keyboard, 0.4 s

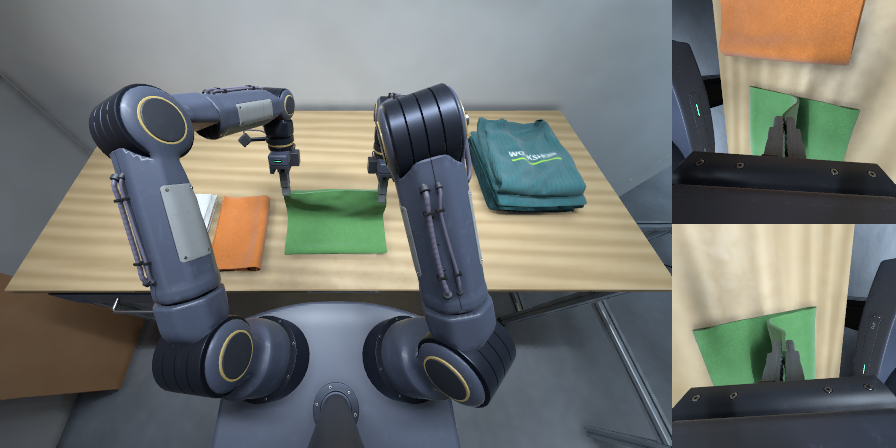R 128 587 421, 0 90 -43, 0 -43 -90, 3. L -140 578 437, 0 90 -44, 0 44 90, 3. Base. Head 0 60. Camera 1496, 0 87 49, 100 0 0

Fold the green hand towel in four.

R> r30 s31 i5 x3 L> r34 s34 i5 x3
